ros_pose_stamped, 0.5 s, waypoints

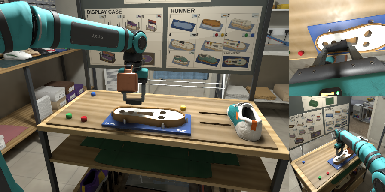R 415 -341 110, 1 1 -100, -24 -97 -1, 64. Camera -355 -292 423, 92 -11 -37, -12 -99 -1
pose: {position: {x: 0.4146, y: -0.3407, z: 0.1104}, orientation: {x: -0.993, y: 0.122, z: -0.003, w: 0.006}}
gripper: {position: 0.0638}

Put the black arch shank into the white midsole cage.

pose: {position: {x: 0.3917, y: -0.3842, z: 0.0875}, orientation: {x: -0.986, y: 0.168, z: -0.001, w: 0.001}}
gripper: {position: 0.0538}
